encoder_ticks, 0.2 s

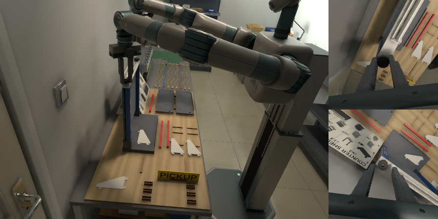R joints 104 19 -87 58 -83 103 -168, 753 -166 473, 0 0 -100, -47 88 0, 42. L joints 108 20 -102 62 107 -92 168, 748 154 434, 0 0 -100, -80 -60 0, 28. Torso joints 779. Base. Camera 550 1064 861, 1 -85 -53, -100 -6 7
3228,2266,1058,2705,1101,3221,131,42,3271,2270,885,2755,3270,1000,3961,28,779,0,0,2048

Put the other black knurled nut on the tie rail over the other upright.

3228,2265,1058,2704,1101,3221,131,42,3269,2271,885,2755,3268,1002,3960,19,779,0,0,2048
